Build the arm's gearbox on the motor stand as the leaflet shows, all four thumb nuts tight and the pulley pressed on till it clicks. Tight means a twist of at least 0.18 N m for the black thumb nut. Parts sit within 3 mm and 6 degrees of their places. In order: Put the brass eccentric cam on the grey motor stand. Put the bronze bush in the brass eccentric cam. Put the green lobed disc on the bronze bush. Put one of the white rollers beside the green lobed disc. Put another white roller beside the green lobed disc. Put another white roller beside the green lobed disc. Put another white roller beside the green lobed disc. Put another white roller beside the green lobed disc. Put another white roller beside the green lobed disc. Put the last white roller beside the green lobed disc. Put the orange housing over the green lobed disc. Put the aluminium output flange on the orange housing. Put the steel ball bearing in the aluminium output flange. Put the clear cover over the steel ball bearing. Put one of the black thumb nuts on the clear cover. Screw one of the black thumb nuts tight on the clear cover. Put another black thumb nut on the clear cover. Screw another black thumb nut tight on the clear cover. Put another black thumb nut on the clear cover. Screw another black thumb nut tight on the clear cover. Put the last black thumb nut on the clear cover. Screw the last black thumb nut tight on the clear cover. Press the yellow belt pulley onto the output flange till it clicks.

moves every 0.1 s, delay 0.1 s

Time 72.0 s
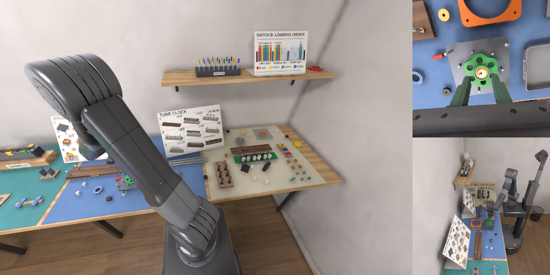C542 R403651354500600500599500512036e448524311 E491541

R465485497500494500500
R458496497500495500500
R455502497500496500500
R454503497500496501500
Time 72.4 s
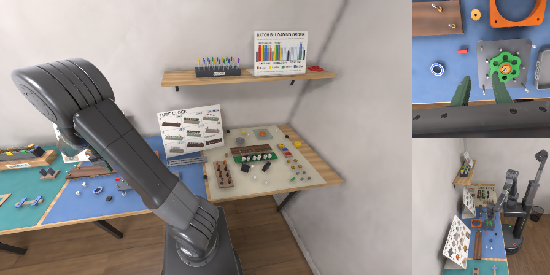C542 R387648353500600500598500519036e443526310 E491541

R454502496500495501500
R455501496500496500500
R456502496500496500500
R457504497500496501500
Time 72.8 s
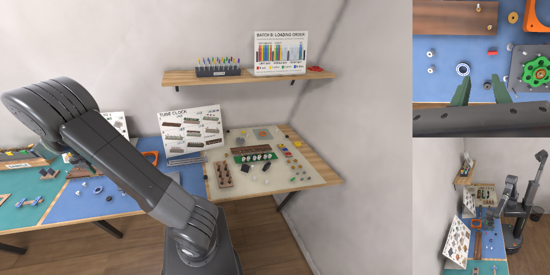C542 R365649351500600500597500526036e428537310 E491541

R457508497500496501500
R458513498500497501500
R461519499
R465524501
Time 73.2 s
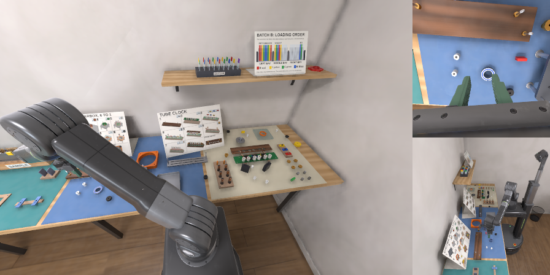C542 R346655350500600500595500530036e416549311 E491541

R470523501
R475519501
R482513500
R488510500
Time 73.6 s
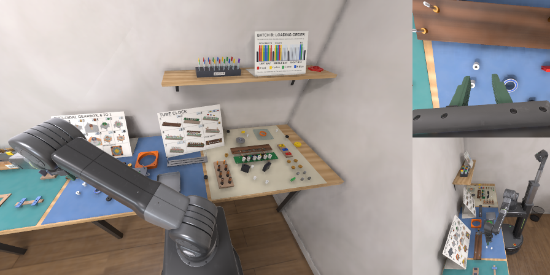C542 R328664354500600500595500531036e401562315 E491541

R494505499
hold
hold
hold
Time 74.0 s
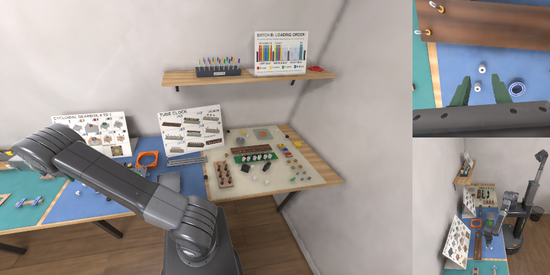C542 R326665354499600500595501531036e400564315 E491541

R501501500
R502504500
R502508500500499500500
R502511499
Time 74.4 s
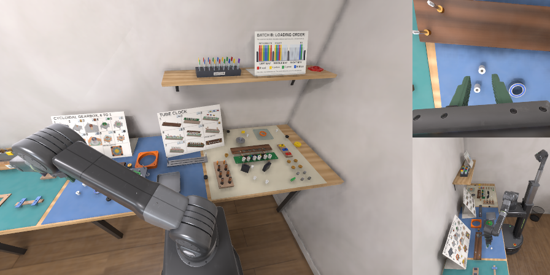C542 R333667351499600500595501531036e406565312 E491541

R501515499
R501516499
R501515499
R502513499
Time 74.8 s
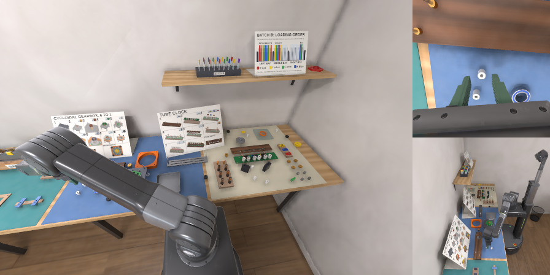C542 R333674351500600500595500531036e404569313 E491541

R502510500
R501506500
hold
R501500499
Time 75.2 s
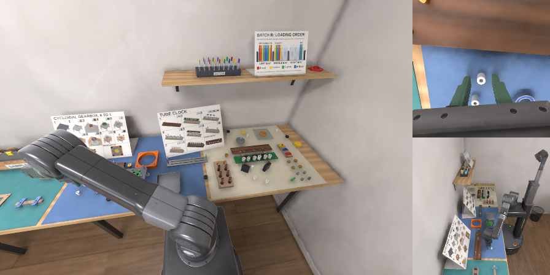C542 R327678354500600500595501532036e397570316 E491541

hold
hold
R501499500500500500464
hold
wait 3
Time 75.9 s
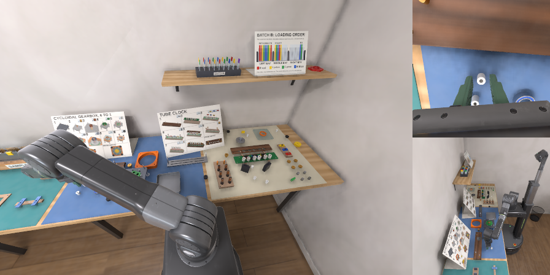C542 R333678351500600500595500531014e403570313 E491541

hold
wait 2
R501493500
R501485500
R501477499
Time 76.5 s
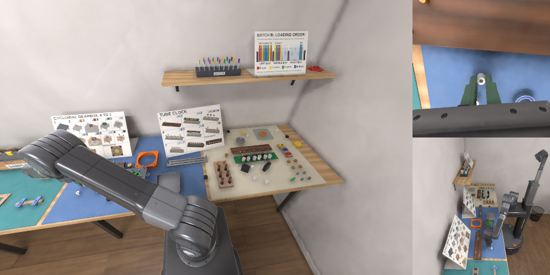C542 R327676354500600500595500532013e397569316 E491541

R502471499
R504463499
R509459500
R521463501
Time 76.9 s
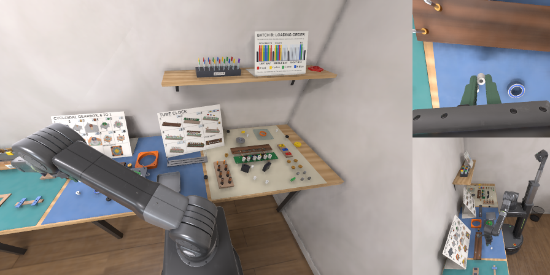C542 R328662354499600500595501532013e402560315 E491541

R532470502
R538476503
R542482504
R544487504
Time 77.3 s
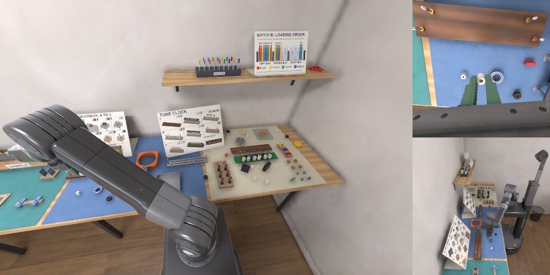C542 R346651352499600500595501531013e417548311 E491541

R545489503
R546492504
R546495504
R545498504
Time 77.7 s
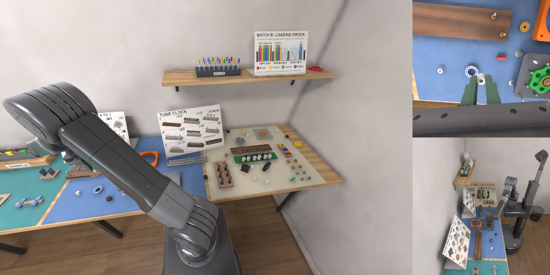C542 R368646354499600500595501531013e433534311 E491541

R545501504
R546503505
R544506504
R531514503
